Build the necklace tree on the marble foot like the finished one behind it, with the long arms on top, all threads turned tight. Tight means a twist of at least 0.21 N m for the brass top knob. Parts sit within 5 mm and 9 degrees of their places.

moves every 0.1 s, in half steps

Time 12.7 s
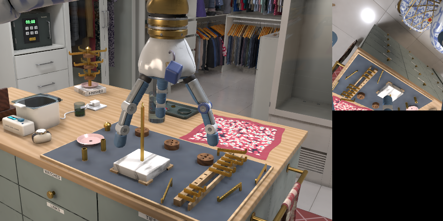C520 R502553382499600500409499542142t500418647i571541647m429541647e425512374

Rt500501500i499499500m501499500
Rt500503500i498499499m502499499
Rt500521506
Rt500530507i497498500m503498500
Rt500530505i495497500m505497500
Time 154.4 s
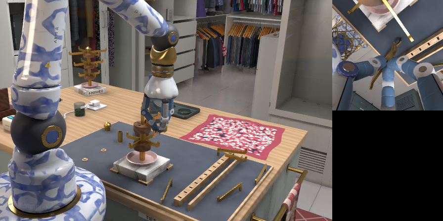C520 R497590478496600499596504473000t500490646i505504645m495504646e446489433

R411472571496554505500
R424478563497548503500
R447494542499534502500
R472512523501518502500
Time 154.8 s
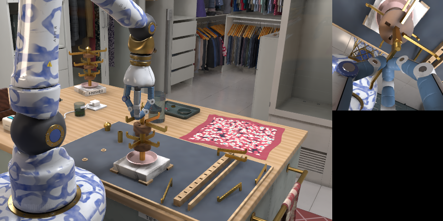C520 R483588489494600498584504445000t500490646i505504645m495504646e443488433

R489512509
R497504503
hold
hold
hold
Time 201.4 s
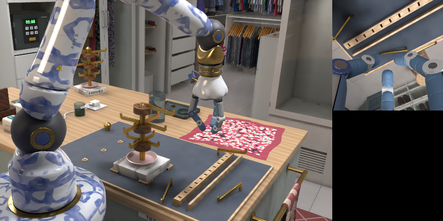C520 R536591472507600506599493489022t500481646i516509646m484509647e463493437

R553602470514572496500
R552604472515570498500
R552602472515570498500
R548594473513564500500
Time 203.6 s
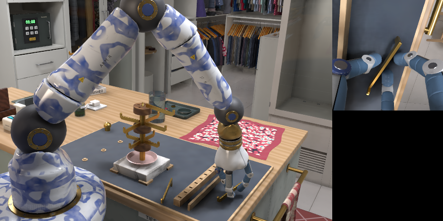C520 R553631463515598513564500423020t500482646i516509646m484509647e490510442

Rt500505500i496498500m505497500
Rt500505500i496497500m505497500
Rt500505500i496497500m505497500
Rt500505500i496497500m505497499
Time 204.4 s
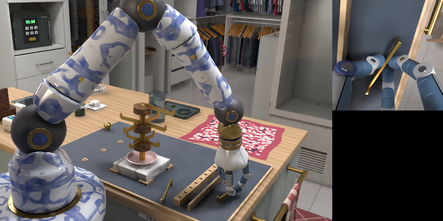C520 R553631463515598513564500423005t500487647i507505647m491506647e490510442

Rt500516492i485491489m517490489
Rt500524487i477486480m525485481
Rt500524485i474484477m527484478
hold
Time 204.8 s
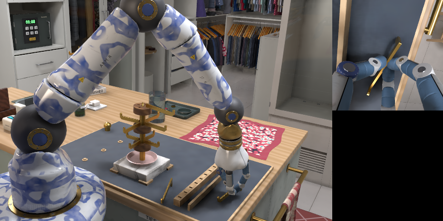C520 R553631463515598513564500423000t500490646i505504646m495505645e490510442

Ri475484478
Rm525484479
hold
R500488500
R500466500
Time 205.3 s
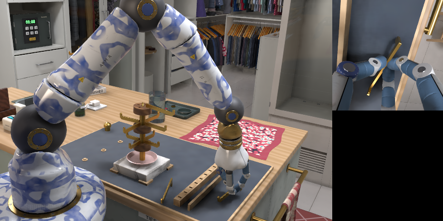C520 R553630463515598513564500423000t500490646i505504646m495505645e489509442

R490444499500498500500
R470426497498496501500
R446416492496494505500
R428414488496492505500
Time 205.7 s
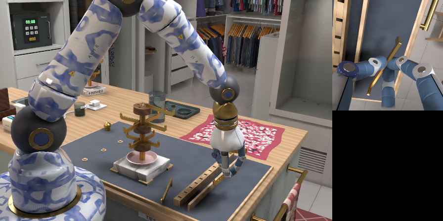C520 R546615462514598512566500425000t500490646i505504646m495505645e478500440

R419416486494492506500
R415416484494492506500
R414414488495490509500
R414414488495490509500
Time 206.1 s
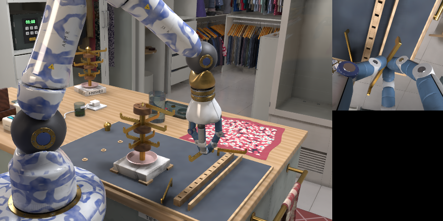C520 R528596459510599510571500429000t500490646i505504646m495505645e456491433

R413420496493490508500
R409426512493490508500
R407436532495490509500
R408450554495490509500
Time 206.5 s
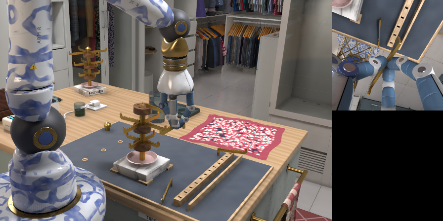C520 R508580462505600507576501435000t500490646i505504646m495505645e438488424

R411464571495490509500
R414474582497490510500
R418480584497490510500
R426482578497492510500
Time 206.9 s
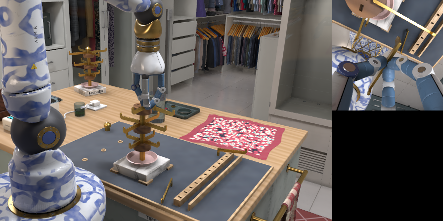C520 R489574478499600504580503440000t500490646i505504646m495505645e433488422

R443492564498494508500
R465508539501496504500
R484516518
R494510506
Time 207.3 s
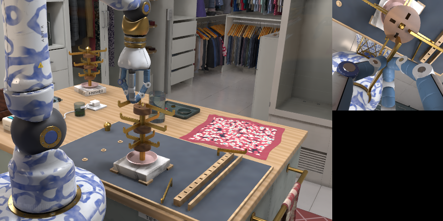C520 R481575487496600503582505443000t500490646i505504646m495505645e435488425

hold
hold
hold
R502500501501500502500
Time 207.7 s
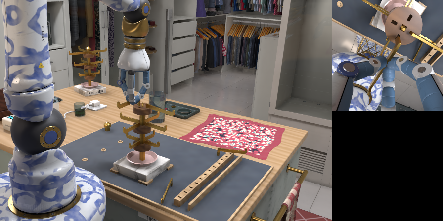C520 R481575488495600503582506443000t500490646i505504646m495505645e435488425

R502502501505502506500
R502506499505502506500
R500510500
R500510500
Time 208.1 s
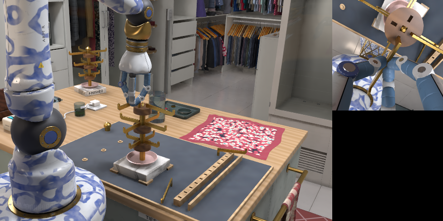C520 R481577488492600506581509442000t500490646i505504646m495505645e436488425

R500510500
R500510500
R500512500
R500512500
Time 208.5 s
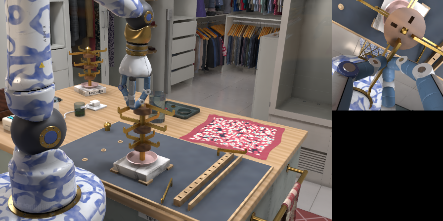C520 R481579488492600505581509442000t500490646i505504646m495505645e437488426

R500508500
R500506500
R499506502
hold
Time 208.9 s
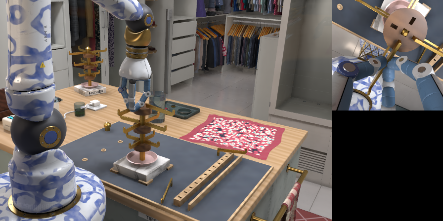C520 R481581488492600505581509442000t500490646i505504646m495505645e437488426

hold
hold
Rt500513493i485491489m515490490
Rt500501499i498499499m502499499
Rt500499500i501500500m499500500
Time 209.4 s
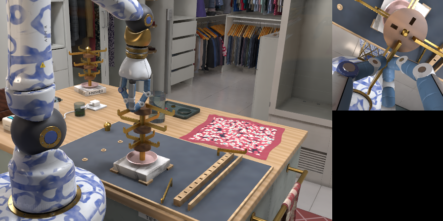C520 R481581488492600505581509442001t500489646i506505646m494505646e437488427

Rt500499500i501500500m499501500
Rt500499499i501501499m499501499
Rt500498499i502501499m498501499
Rt500492500i509504500m493503500
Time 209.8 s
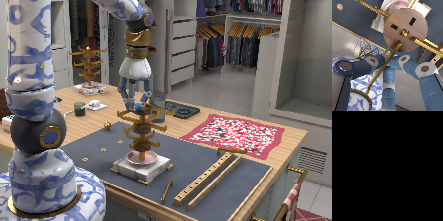C520 R481581488492600505581509442007t500486646i508506646m492507645e437488427

Ri511505500m492503501
Rt500496500i508503501
Ri503501501
Rt500501500
Rm499500500
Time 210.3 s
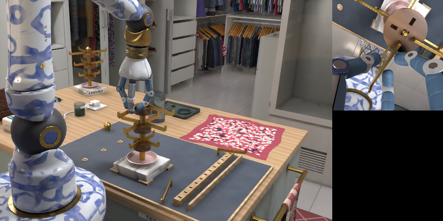C520 R481581488492600505581509442022t500481646i517510647m485509646e437488427

R499490498
R497468495
R512456483502504501500
R541464460502514499500
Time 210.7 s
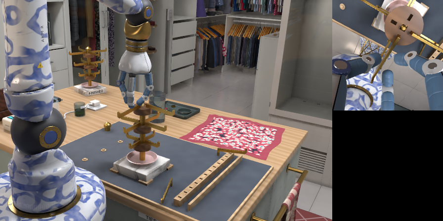C520 R481575486493600506580510441022t500481647i516510647m484509646e435488424

R566482441502524499500
R580506430503532497500
R579534434504536495500
R565568445505540497500
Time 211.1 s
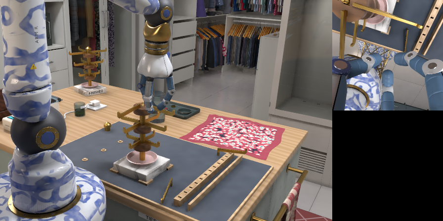C520 R497576473496599511565511425022t500481647i516510647m484509646e436488423

R545596462505538497500
R525610478506536495500
R512616487506534495500
R507618490507532498500
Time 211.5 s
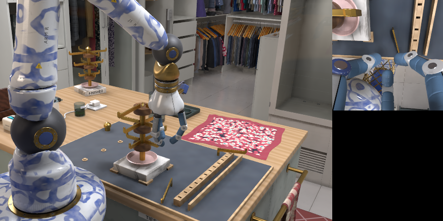C520 R504599467501599515543513411022t500481647i516510647m484509646e445488428

R507616492507530498500
R506604494505526497500
R504584495505520497500
R501560496502512499500e555518511
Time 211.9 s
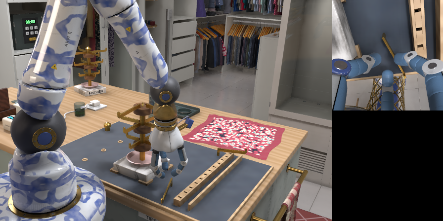C520 R506621465505598519525517405022t500481647i516510647m484509646e460492436

R499536498e537512503
R500514500
hold
hold
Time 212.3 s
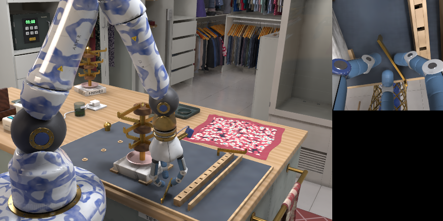C520 R506626465506598519523517404022t500481647i516510647m484509646e465494437

hold
R498510501
R498522501
R500526500
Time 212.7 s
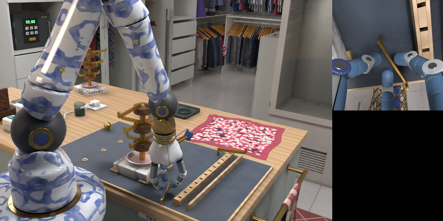C520 R506629465506598519523517404022t500481647i516510647m484509646e468495437

R500522500
R500512500
hold
hold
Rt500503500i497498500m502499500
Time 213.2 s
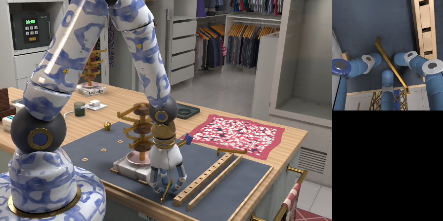C520 R506631465506598519523517404022t500481647i516510647m484509646e471496437

Rt500505500i495497500m504498500
Rt500505500
Rt500505500i495497500m504498500
Rt500505500i495497500m504497500
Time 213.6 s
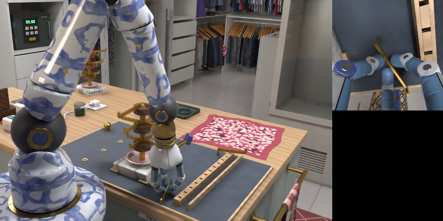C520 R506631465506598519523517404010t500487647i511507647m488507647e471496437

Rt500505500i495497500m504497500
Rt500505500i499499499m504497500
Rt500506500m505498500
Rt500500499m505498500
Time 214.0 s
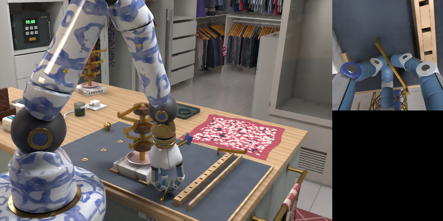C520 R506631465506598519523517404004t500492648i511507648m492504647e471496437

Rt500502499i497498498m502500499
Rt500510494i485491492m511494492
Rt500519489i475486483m521489484
Rt500524485i470483476m527485477
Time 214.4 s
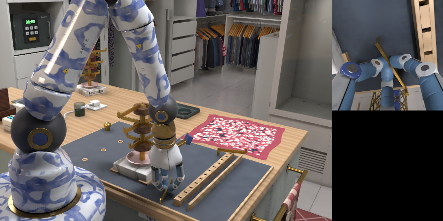C520 R506631465506598519523517404000t500494646i509506647m494503646e471496437

Rt500522486i471483477
hold
Ri472482477
hold
R500496500
R500476500
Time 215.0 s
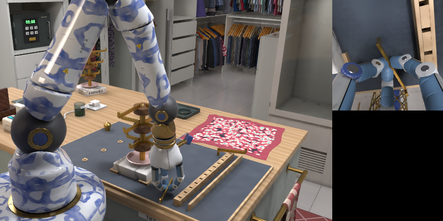C520 R506631465506598519523517404000t500494646i509506647m494503645e471496437

R502450501500498500500
R512426508499478498500
R527410515496454493500
R540402519492434491500
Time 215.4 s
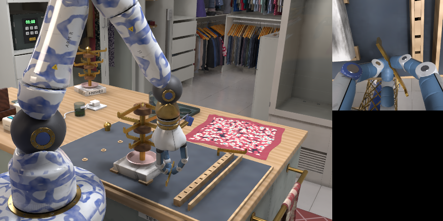C520 R509616467505598519539515409000t500494646i509506647m494503645e458491435

R547400523493420489500
R553398527493414489500
R553398527493412489500
R553398527495410490500
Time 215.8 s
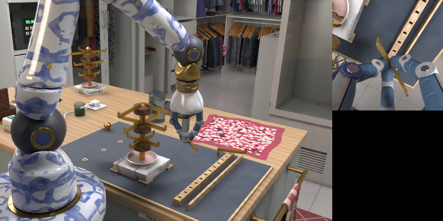C520 R519593472502599516586506450000t500494646i509506647m494503645e454490433

R552400528496410493500
R541410531496412493500
R522422538497412491500
R494442546498412493500
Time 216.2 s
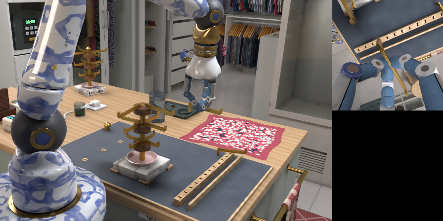C520 R528573478499599513599499515000t500494646i509506647m494503645e458491434

R470462556500410494500
R445484563500410494500
R423500566499412496500
R411508571501412496500
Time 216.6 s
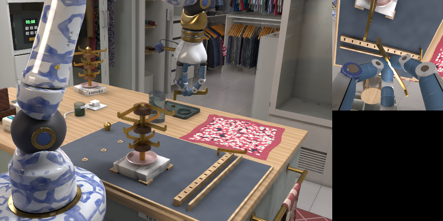C520 R516569492495599510567496574000t500494646i509506647m494503645e456491436

R411510571501414496500
R416512564503420497500
R426512557502432499500
R451518537502454501500
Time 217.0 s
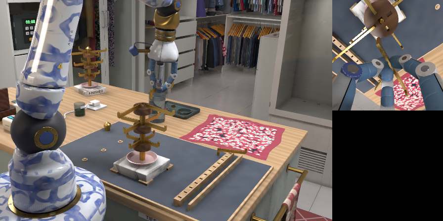C520 R498571506493599507513494599000t500494646i509506647m494503645e454491439

R477522520502476501500t500521486
R492514506
R498504501
hold
